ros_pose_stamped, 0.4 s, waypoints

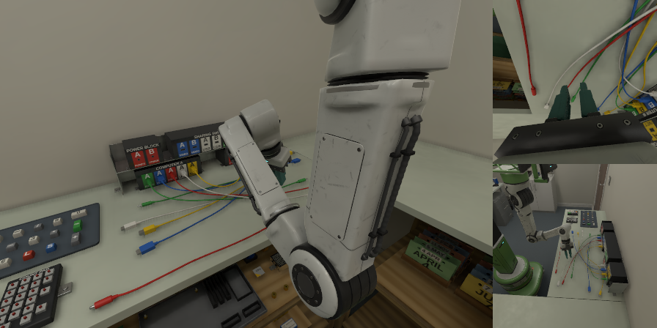R 628 -124 76, 17 -38 -91, 92 40 0, 22. Base. Camera 167 245 419, 78 -44 -45, -51 -86 -3
pose: {position: {x: 0.6281, y: -0.1245, z: 0.0762}, orientation: {x: 0.536, y: 0.817, z: -0.116, w: 0.180}}
gripper: {position: 0.0217}
base: {forward: 0.0000, left: 0.0000, turn_left: 0.000}

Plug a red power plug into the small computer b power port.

pose: {position: {x: 0.5359, y: -0.2109, z: 0.0631}, orientation: {x: 0.691, y: 0.690, z: -0.153, w: 0.153}}
